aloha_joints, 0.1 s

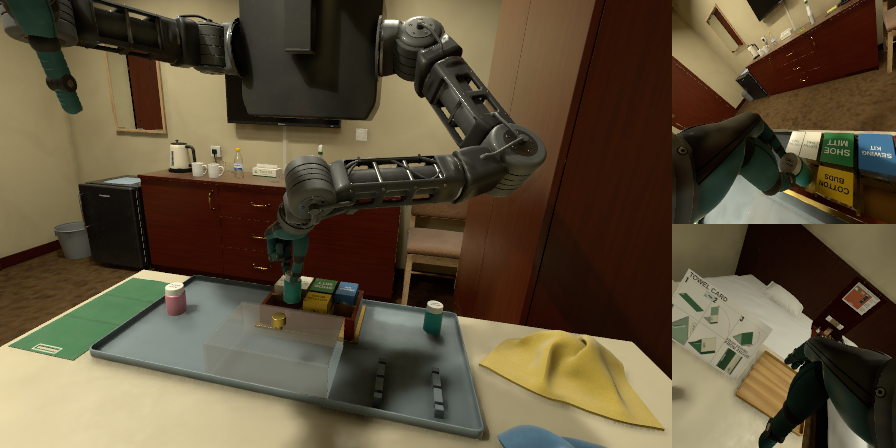R joints 90 33 -83 94 -122 79 -118, 629 -92 1212, 0 0 -100, 100 0 0, 96, tips 15 -12 123, 21 106 124, 4 106 125, -13 107 122. L joints 39 36 -73 106 85 -77 -79, 300 45 916, -1 -2 -100, 75 67 -2, 12, tips 15 -29 124, 16 -67 125, 6 -45 63, -10 -43 56. Torso joints 488. Camera 862 239 1204, -94 -18 -30, -20 98 4
[0.681, 0.628, -1.268, 1.858, 1.482, -1.337, -1.374, 0.12, 0.015, -0.029, 0.124, 0.016, -0.067, 0.125, 0.006, -0.045, 0.063, -0.010, -0.043, 0.056, 1.570, 0.571, -1.451, 1.638, -2.130, 1.376, -2.053, 1.00, 0.015, -0.012, 0.123, 0.021, 0.106, 0.124, 0.004, 0.106, 0.125, -0.013, 0.107, 0.122, 0.488]

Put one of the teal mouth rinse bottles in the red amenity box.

[0.694, 0.606, -1.275, 1.827, 1.489, -1.363, -1.360, 0.00, 0.016, -0.046, 0.119, 0.018, -0.051, 0.120, 0.006, -0.044, 0.063, -0.010, -0.042, 0.056, 1.570, 0.571, -1.451, 1.638, -2.130, 1.376, -2.052, 1.00, 0.015, -0.012, 0.123, 0.021, 0.106, 0.124, 0.004, 0.106, 0.125, -0.013, 0.107, 0.122, 0.488]
